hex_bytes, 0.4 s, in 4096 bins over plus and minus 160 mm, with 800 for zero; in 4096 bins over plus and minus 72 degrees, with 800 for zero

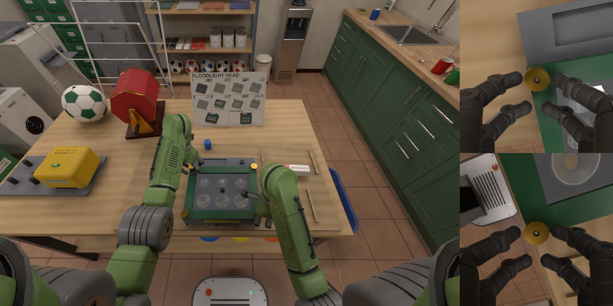R 121 667 240, 0 100 0, 29 0 96, 33, tips 18 -25 147, 18 24 147, -18 12 144, -18 -13 143. L -168 667 436, 0 100 0, 98 0 -20, 32, tips 19 25 146, 18 -23 146, -18 -13 143, -18 14 143. Base. Head 0 52. Camera 790, 0 79 62, 100 0 0

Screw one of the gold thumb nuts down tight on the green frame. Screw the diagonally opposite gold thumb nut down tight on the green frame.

80281D7FC803800733B9E80D8168018007EF7FA8008418108007B88168078187FC8017FF73AB9B8008008008008008008007C280F800842816800800800800800
